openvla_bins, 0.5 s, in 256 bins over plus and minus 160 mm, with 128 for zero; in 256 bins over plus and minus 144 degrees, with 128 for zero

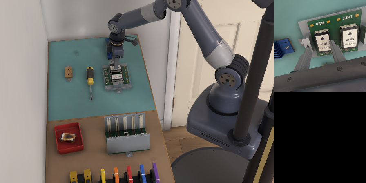R -103 -135 1866, -10 69 72, 22 72 -66, 46. Base. Camera 1245, 0 -72 -69

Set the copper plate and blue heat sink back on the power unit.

117 71 164 137 103 106 153 128 128 128
